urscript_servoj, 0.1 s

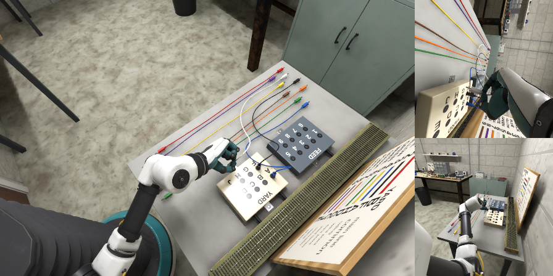R joints 10 13 97 -20 -54 -29, 528 -418 107, 24 -76 -60, 95 31 -1, 0, tips 16 39 106, 19 52 108, 7 45 62, -10 43 56, -22 42 51. Torso joints 428. Base. Camera 292 -471 694, 40 25 -88, 45 -89 -5
servoj([0.1671, 0.2332, 1.6981, -0.3437, -0.9478, -0.5043])
rq_move(255)
set_thumb([0.016, 0.039, 0.106])
set_index([0.019, 0.052, 0.108])
set_middle([0.007, 0.045, 0.062])
set_ring([-0.010, 0.043, 0.056])
set_little([-0.022, 0.042, 0.051])
set_torso([0.428])
set_base([0.000, 0.000, 0.0000])

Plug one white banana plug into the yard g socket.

servoj([0.1537, 0.2546, 1.4948, -0.7696, -0.7140, -0.1386])
set_thumb([0.019, 0.051, 0.099])
set_index([0.022, 0.041, 0.101])
set_little([-0.021, 0.042, 0.051])
